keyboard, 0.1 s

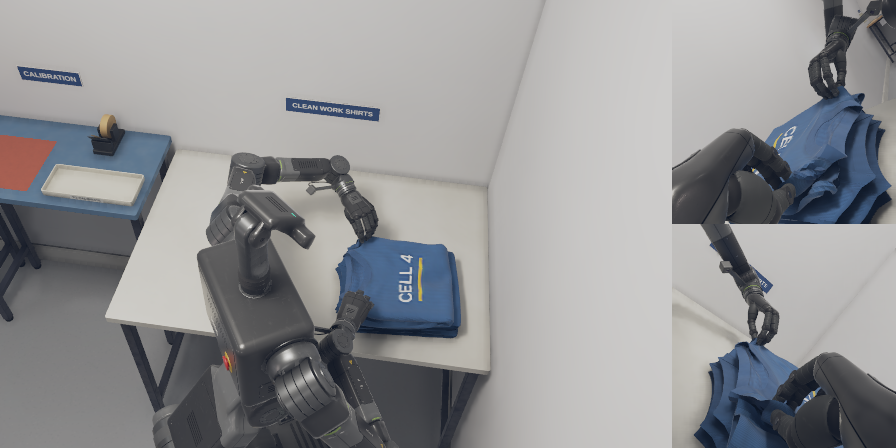R 107 1536 1019, 20 82 53, 30 -57 77, 0, tips 17 43 122, 22 59 126, 5 58 125, -13 54 122, -28 53 110. L 134 1540 1270, 26 85 -46, -41 53 74, 0, tips 16 -46 121, 21 -59 126, 4 -56 125, -12 -51 122, -27 -54 109. Base. Camera 2444, 3 76 65, 100 -4 0

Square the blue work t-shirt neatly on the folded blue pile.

R> r1 x1
